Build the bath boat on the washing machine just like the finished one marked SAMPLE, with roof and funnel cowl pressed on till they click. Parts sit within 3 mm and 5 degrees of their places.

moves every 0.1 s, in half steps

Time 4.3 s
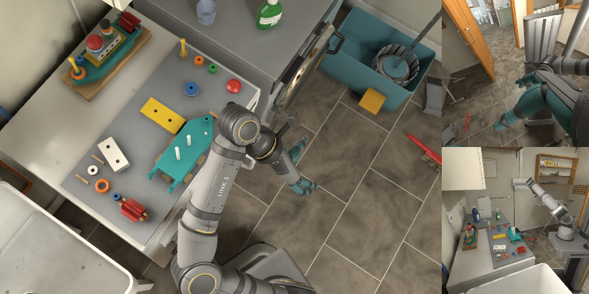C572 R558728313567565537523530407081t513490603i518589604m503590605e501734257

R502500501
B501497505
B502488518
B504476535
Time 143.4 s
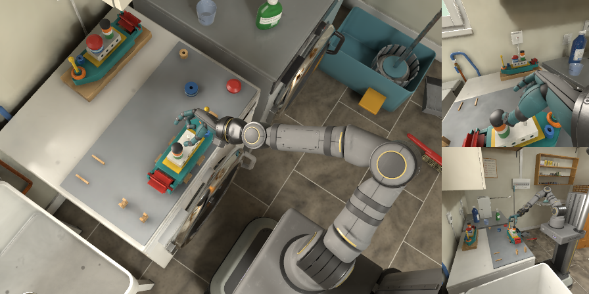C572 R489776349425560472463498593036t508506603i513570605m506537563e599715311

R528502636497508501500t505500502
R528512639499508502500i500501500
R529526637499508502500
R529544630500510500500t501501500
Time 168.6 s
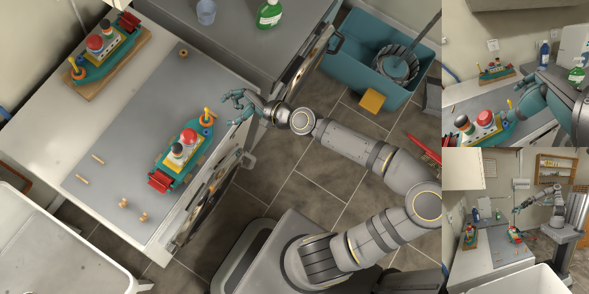C572 R518764357423562483478500598033t512508605i513570605m505536562e613708289

hold
hold
hold
hold
R499502502
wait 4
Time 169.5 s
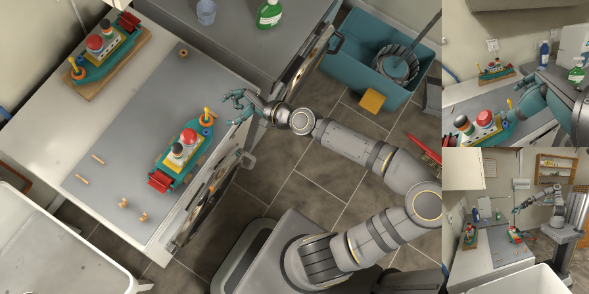C572 R518764357423562483478500598033t512508605i513570605m505536562e613708289

hold
hold
hold
hold
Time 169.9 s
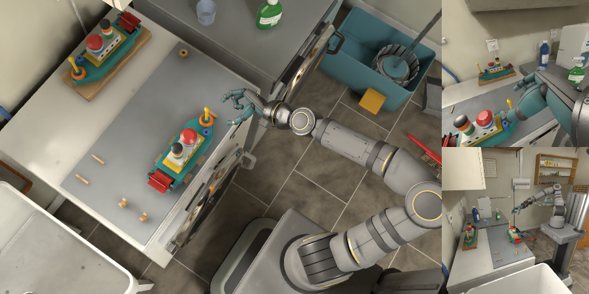C572 R518764357423562483478500598033t512508605i513570605m505536562e613708289

hold
hold
hold
hold
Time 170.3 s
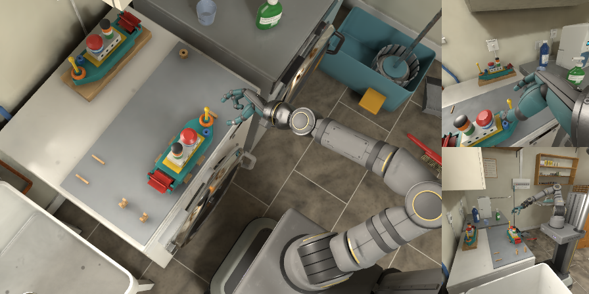C572 R518764357423562483478500598033t512508605i513570605m505536562e613708289

done
